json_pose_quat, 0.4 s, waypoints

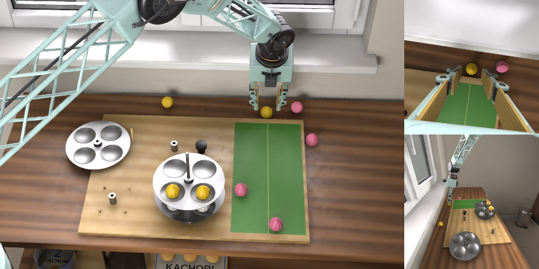R 756 -698 71, 21 0 -98, 3 -100 0, 54. Base. Camera -663 -647 1509, 66 7 -75, 8 -100 -2
{"arm": {"position": [0.756, -0.698, 0.071], "rotation": [0.000, -0.994, -0.013, -0.105], "gripper": 0.054}, "base": [0.000, 0.000, 0.000]}

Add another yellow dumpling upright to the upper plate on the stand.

{"arm": {"position": [0.765, -0.698, 0.033], "rotation": [0.003, -0.994, -0.013, -0.111]}}
